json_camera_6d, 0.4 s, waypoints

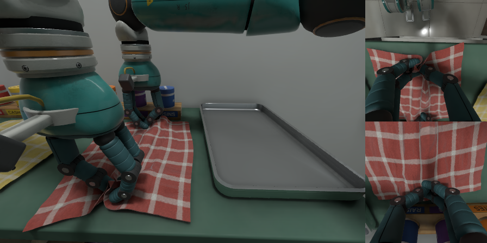R -93 3 362, 0 89 45, -100 0 1, 0, tips 0 -1 143, 12 -1 144, -12 -1 144. L -105 87 192, 1 89 46, -100 -2 6, 0, tips 0 -7 141, 12 -20 144, -12 -17 145. Base. Head -3 27. Camera 182, 0 -89 -45
{"right": {"position": [-0.093, 0.003, 0.362], "rotation": [-0.007, 0.452, -0.892, -1.000, -0.004, 0.005], "gripper": 0.000, "thumb": [0.000, -0.001, 0.143], "index": [0.012, -0.001, 0.144], "middle": [-0.012, -0.001, 0.144]}, "left": {"position": [-0.105, 0.087, 0.192], "rotation": [-0.059, 0.459, -0.887, -0.998, -0.017, 0.058], "gripper": 0.000, "thumb": [0.000, -0.007, 0.141], "index": [0.012, -0.020, 0.144], "middle": [-0.012, -0.017, 0.145]}, "base": [0.000, 0.000, 0.000], "head": [-0.052, 0.470]}

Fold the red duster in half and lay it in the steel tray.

{"right": {"position": [-0.090, -0.004, 0.358], "rotation": [0.002, 0.449, -0.893, -1.000, -0.003, -0.003], "gripper": 0.031, "thumb": [0.000, -0.029, 0.146], "index": [0.012, 0.032, 0.147], "middle": [-0.012, 0.031, 0.147]}, "left": {"position": [-0.105, 0.087, 0.192], "rotation": [-0.058, 0.457, -0.888, -0.998, -0.022, 0.054], "gripper": 0.000, "thumb": [0.000, -0.025, 0.128], "index": [0.012, -0.009, 0.141], "middle": [-0.012, 0.005, 0.137]}, "base": [0.000, 0.000, 0.000], "head": [-0.053, 0.471]}
